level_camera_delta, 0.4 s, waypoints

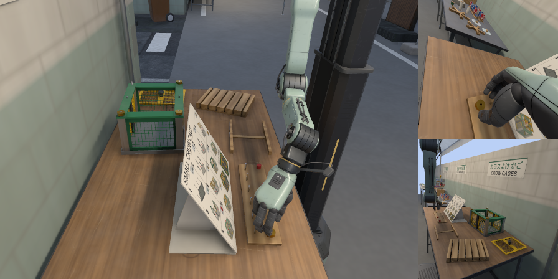R 201 676 594, 0 100 1, -70 1 -72, 41, tips 19 26 149, 31 86 150, 8 86 150, -13 48 80. Base. Camera 737, 1 55 84, 100 -3 0

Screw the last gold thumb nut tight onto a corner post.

R500530498499499501500t500500500i500500499m500500500r500500499 B500500500
